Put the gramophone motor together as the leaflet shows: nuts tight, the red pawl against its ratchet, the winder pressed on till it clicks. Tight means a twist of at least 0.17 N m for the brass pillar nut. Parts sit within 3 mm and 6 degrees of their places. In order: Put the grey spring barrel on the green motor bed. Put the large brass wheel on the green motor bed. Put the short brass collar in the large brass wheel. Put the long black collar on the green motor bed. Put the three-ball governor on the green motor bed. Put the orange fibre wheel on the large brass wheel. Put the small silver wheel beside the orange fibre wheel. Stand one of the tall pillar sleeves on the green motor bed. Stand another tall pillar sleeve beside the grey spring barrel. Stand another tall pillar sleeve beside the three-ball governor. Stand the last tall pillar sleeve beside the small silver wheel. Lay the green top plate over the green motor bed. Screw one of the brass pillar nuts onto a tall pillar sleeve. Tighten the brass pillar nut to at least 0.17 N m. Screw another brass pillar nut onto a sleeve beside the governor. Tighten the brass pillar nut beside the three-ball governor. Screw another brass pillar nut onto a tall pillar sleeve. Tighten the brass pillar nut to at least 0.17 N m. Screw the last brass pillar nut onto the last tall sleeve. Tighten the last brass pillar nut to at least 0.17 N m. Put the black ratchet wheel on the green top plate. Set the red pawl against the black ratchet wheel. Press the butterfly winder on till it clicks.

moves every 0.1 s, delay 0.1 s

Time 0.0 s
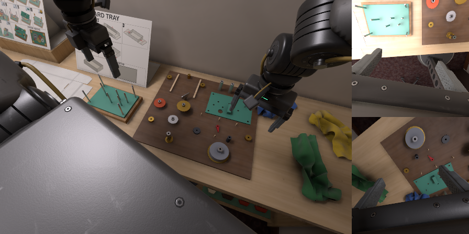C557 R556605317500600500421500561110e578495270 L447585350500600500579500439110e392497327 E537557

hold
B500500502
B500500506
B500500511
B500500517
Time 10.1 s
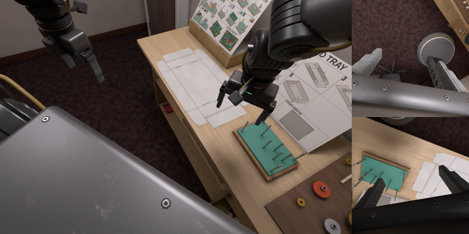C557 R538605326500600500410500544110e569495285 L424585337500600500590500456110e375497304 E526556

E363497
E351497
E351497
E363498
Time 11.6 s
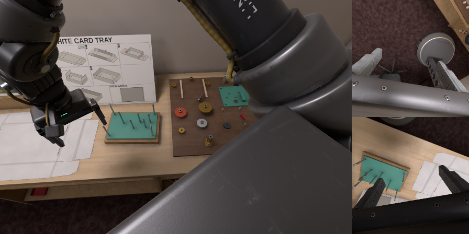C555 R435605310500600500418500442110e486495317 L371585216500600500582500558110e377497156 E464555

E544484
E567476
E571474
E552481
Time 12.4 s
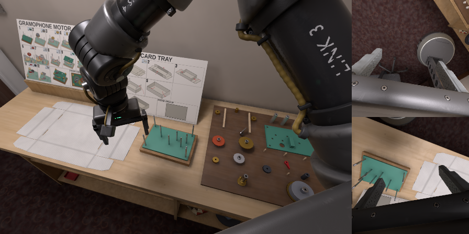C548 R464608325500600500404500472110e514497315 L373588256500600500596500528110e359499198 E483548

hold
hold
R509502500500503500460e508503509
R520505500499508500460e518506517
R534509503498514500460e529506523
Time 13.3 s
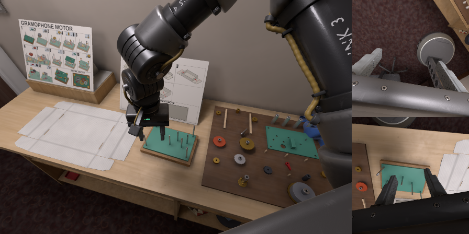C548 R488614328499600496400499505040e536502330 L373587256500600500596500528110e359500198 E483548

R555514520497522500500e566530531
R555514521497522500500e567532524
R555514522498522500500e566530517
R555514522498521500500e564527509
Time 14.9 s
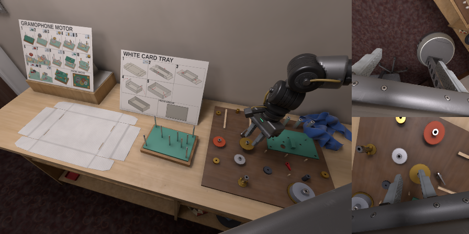C548 R577637337482598495474500597033e637547309 L373588256500600500596500528110e359500198 E483548

R541511459500518501500
R532509463500514501500
R523506469499510501500
R514504479499506501500
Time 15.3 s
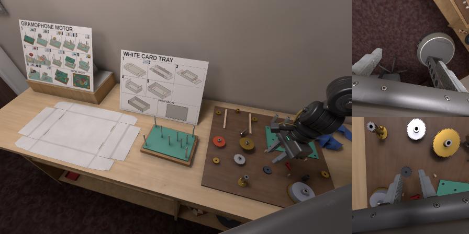C548 R591641322479598499495500600033e650554286 L373588256500600500596500528110e359500199 E483548

R509503487499504500500
R504502494
hold
R500500500500500500500
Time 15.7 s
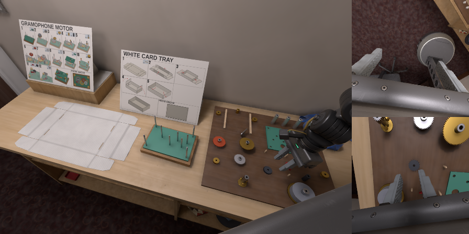C548 R594642318479598499498500600033e651556281 L373588256500600500596500528110e359500198 E483548

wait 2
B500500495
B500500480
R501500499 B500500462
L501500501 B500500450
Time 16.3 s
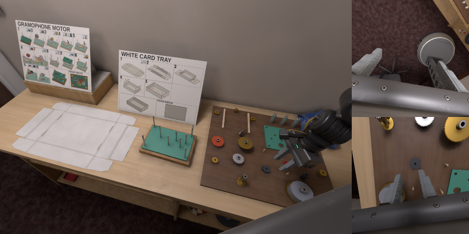C548 R594641318479598499498500600033e653556278 L373588256500600500596500528110e359500201 E483548

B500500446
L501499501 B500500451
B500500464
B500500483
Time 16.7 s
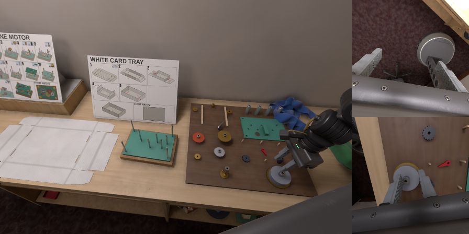C548 R594642318479598499498500600033e652556279 L373587256500600500596500528110e358499200 E483548

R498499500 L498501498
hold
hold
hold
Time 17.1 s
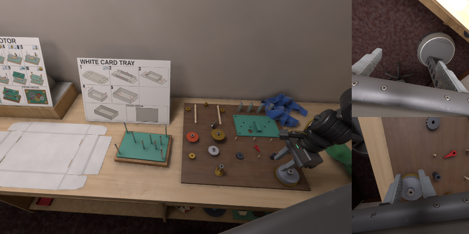C548 R594641318479598500498500600033e652556281 L373588256500600500596500528110e359500198 E483548

hold
R507501499500501498500
R514502497500503495500
R523504495500506490500
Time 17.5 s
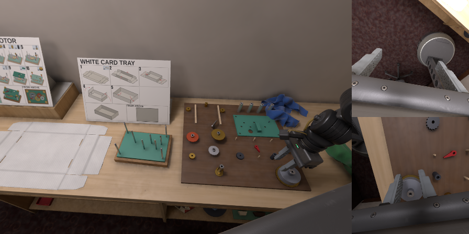C548 R595642318481598500499500600033e652556279 L373588256500600500596500528110e359500198 E483548

R529506494500507488500
R529506494500507488500
R524505495499505490500
R515505497500503494500
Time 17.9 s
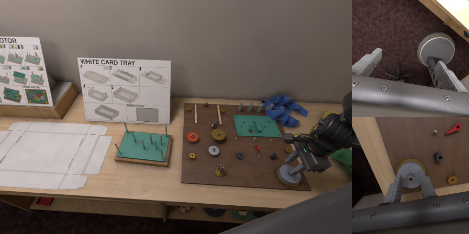C548 R606644315496600500509500600033e652556279 L373588256500600500596500528110e359500198 E483548

R506506499500501497500
hold
R500502500
hold
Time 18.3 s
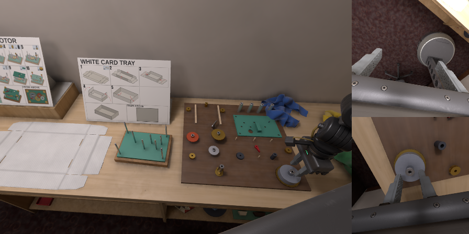C548 R609646315500600500510500599033e652556279 L373588256500600500596500528110e359500198 E483548

hold
hold
R499508500
R499516500
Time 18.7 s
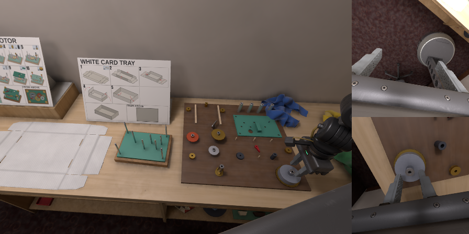C548 R609647315500600500510500599033e652556280 L373588256500600500596500528110e359500198 E483548

R499519499
R500515499
R500508500
hold
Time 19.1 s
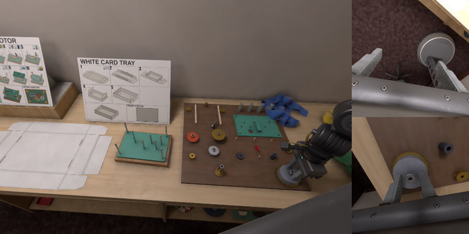C548 R608653314500600500510500599033e651556282 L373588256500600500596500528110e359500198 E483548

hold
hold
R500500500500500500467
hold
hold
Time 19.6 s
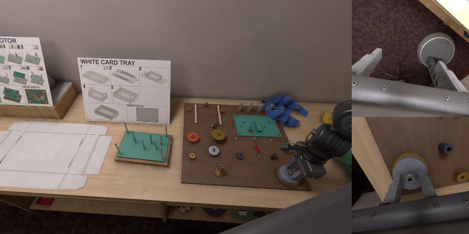C548 R608653315500600500510500599026e651556282 L373588256500600500596500528110e359500198 E483548

hold
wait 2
R500498500
R500491500
R495482501
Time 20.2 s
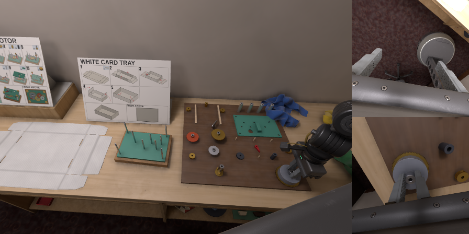C548 R608653314500600500510500599019e651556281 L373588256500600500596500528110e359500198 E483548

R474475506
R452471511
R439473515500500500500
R436477516
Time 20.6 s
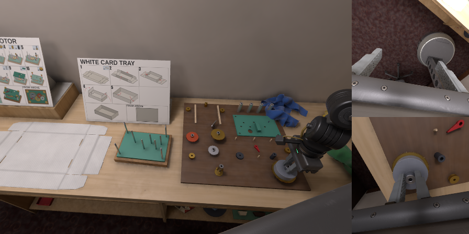C548 R596643318500600500510500599019e644553298 L372587256500600500596500528110e358500199 E483548

R436481515
R436482514e443476566
R436483514500501501500e437471559
R437484515
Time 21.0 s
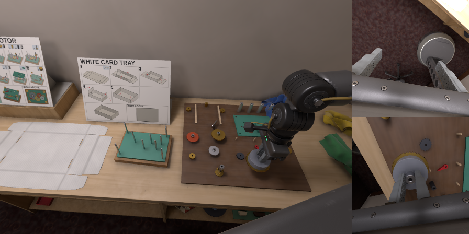C548 R570636324500600500510500599019e622544324 L372588256500600500596500528110e359499198 E483548

R436485515
R436487515
R436487515
R436488515e436487522
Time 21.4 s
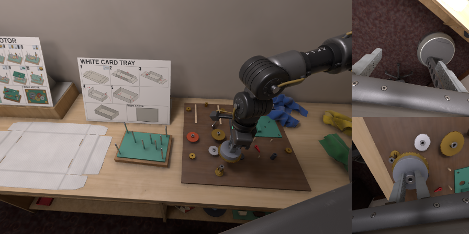C548 R544630331500600500512500599019e596538340 L373588256500600500596500528110e359500198 E483548

R436488514e433479515
R436489515e434478509
R435489515e436484505
R435490515e439492502
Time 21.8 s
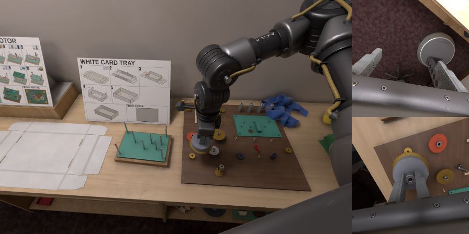C548 R518626337500600500512500599019e569531345 L373588256500600500596500528110e359500198 E483548

R436490515e442496499
R437491516500501500500e441498495
R436492515e441498491
R435493515e440500487
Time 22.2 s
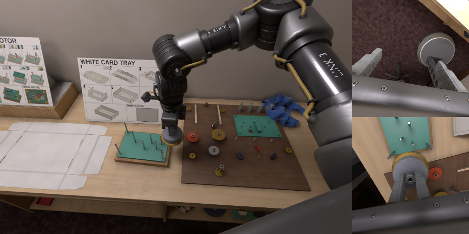C548 R491623344500600499512501599019e544530343 L373588256500600500596500528110e359500198 E483548

R435494515501500501500e439502483
R439495515
R448497513
R459500510
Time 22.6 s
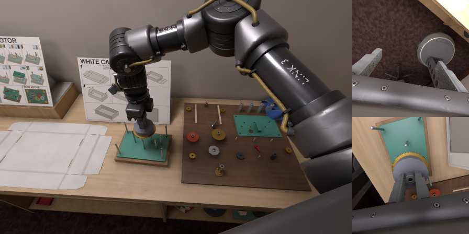C548 R465621350500600499512501599019e519532335 L373588256500600500596500528110e359499198 E483548

R477504506
R492506503
R501505502
hold
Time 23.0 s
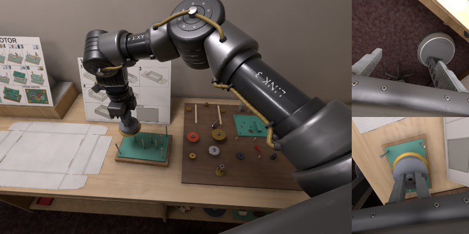C548 R456623352500600500513500599019e512535332 L373588256500600500596500528110e359500198 E483548

hold
hold
hold
hold
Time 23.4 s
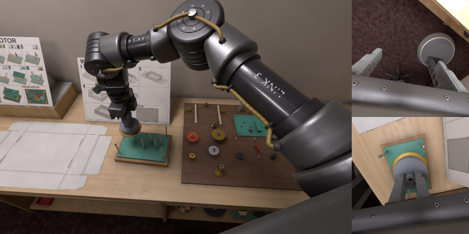C548 R456624352500600500512500599019e512535332 L373588256500600500596500528110e359500198 E483548

R501498500
R502498500
hold
hold
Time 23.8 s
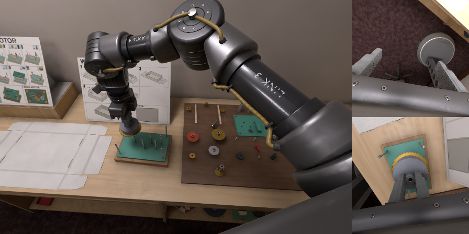C548 R457624352500600500512500599019e513535332 L373588256500600500596500528110e359500198 E483548

hold
R501498499
R503499497
R504499495
R504500495
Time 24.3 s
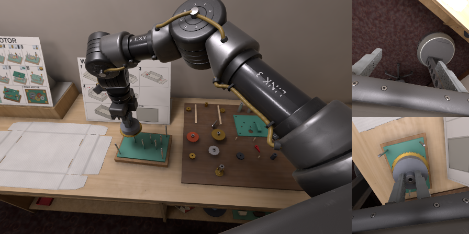C548 R457624351500600500512500599019e514534333 L373588256500600500596500528110e359500198 E483548

R502502497
R500504499500500499500
R500504500
R500502500
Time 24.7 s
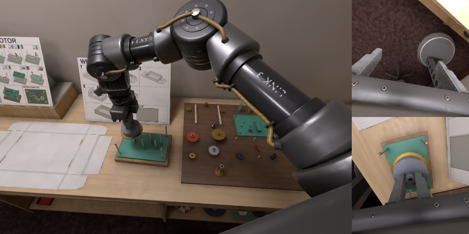C548 R458626350501600500512500599019e513535333 L373588256500600500596500528110e359500198 E483548

R501501500
R501501500
R501502500
R500503500
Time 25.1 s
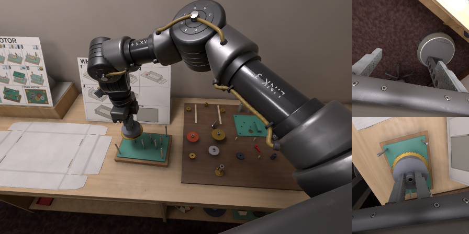C548 R458627350500600500512500599019e513536333 L373588256500600500596500528110e359500198 E483548

hold
hold
hold
R501507499
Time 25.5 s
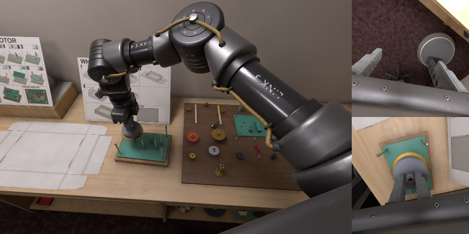C548 R458628351501600500512500599019e513537333 L373588256500600500596500528110e359500198 E483548

R501516499
R501521499
R501521500
R501521500
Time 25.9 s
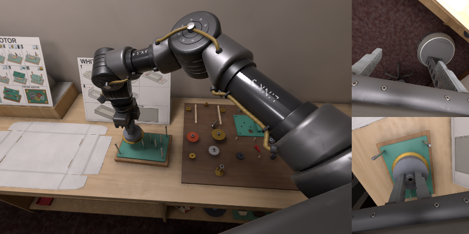C548 R458636350500600500512500599019e512542333 L373588256500600500596500528110e359500198 E483548

R501520500
R501520499
R501519499
R501514500
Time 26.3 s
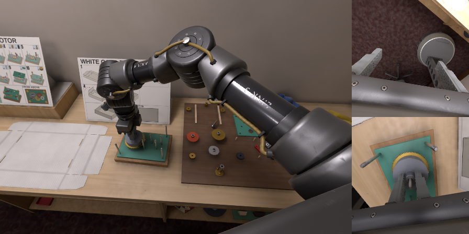C548 R458645350500600500513500599019e511549333 L373588256500600500596500528110e359500198 E483548

R501508500
hold
hold
hold
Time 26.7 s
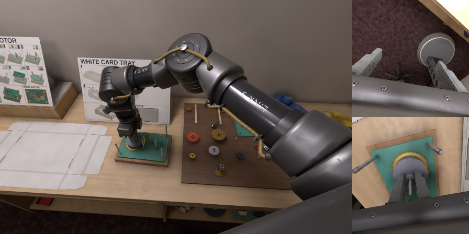C548 R458647350500600500512500599019e511550333 L373588256500600500596500528110e359500198 E483548

R501500500500500500510
R501500500500500500509
hold
hold
R500499500
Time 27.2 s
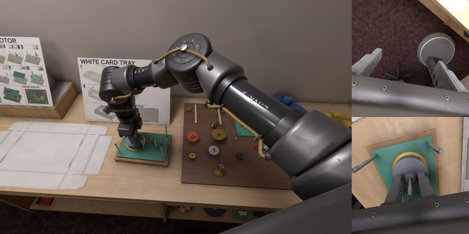C548 R458647351500600500512500599028e511551333 L373588256500600500596500528110e359500198 E483548

R500492499
R500482499
R503468500
R509460501
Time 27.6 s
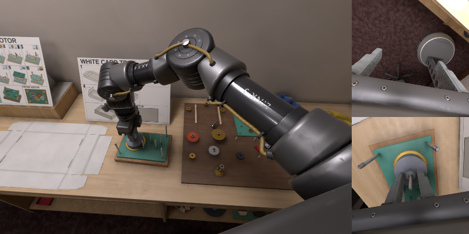C548 R458640350500600500512500599028e512545334 L373588256500600500596500528110e359500198 E483548

R524461503
R541470504
R554481506
R560491507
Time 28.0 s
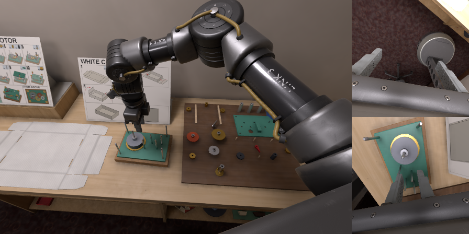C548 R473627352500600501512499599028e528535340 L373588256500600500596500528110e359500198 E483548

R563498507
R562503506e559494512
R562506506
R561508507
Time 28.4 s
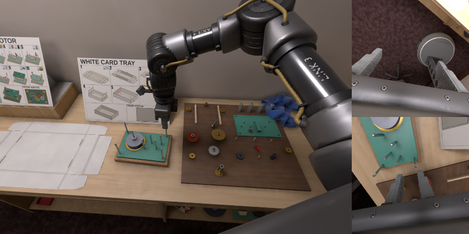C548 R498628354500600500512500599028e553533345 L373588256500600500596500528110e359500198 E483548

R561511507
R560513507500499500500
R561515506
R559516506
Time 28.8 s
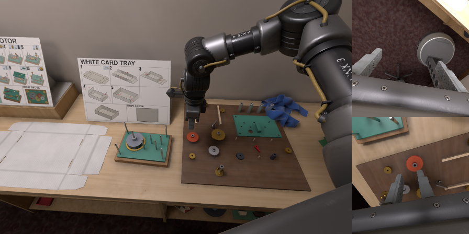C548 R522633357500600500511500599028e575535345 L373588256500600500596500528110e359500198 E483548

R557518506e548508491
R553519506e542509490
R544518504e533510491
R531515503e524509493
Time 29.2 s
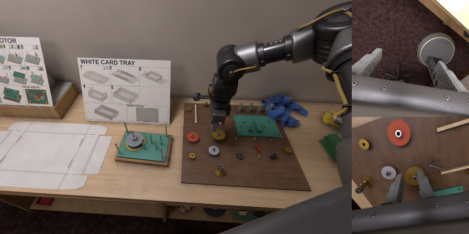C548 R544640359500600500511500599028e593539341 L373588256500600500596500528110e359500198 E483548

R517513502e511509497
R506511501e503507500
R500506500
hold
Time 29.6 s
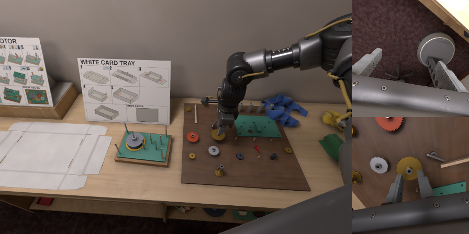C548 R548645359500600500511500599028e596543340 L373588256500600500596500528110e359500198 E483548

R500500500
hold
hold
R499507499e502509500
R499515498500499500500e501518501
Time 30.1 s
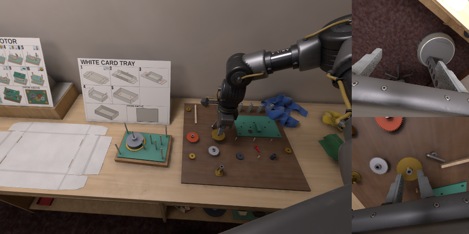C548 R548645360500600500511500599028e596544341 L373588256500600500596500528110e359500198 E483548

R500517498e501517501
R500513500
R500508500
R499502500
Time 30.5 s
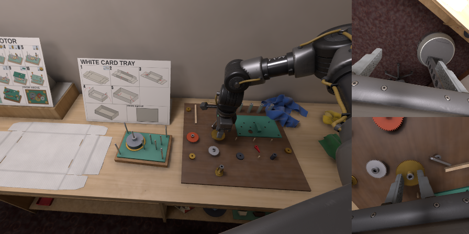C548 R548651359500600500511500599028e596548341 L373588256500600500596500528110e359500198 E483548

hold
R500500499
hold
R501500500500500500472
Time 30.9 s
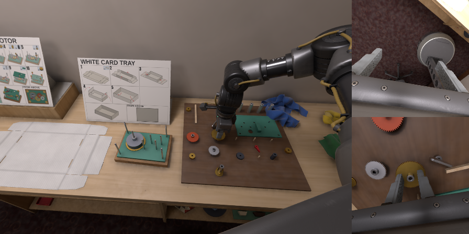C548 R548651359500600500511500599028e596548341 L373588256500600500596500528110e359500198 E483548

hold
R500500500
hold
hold
hold
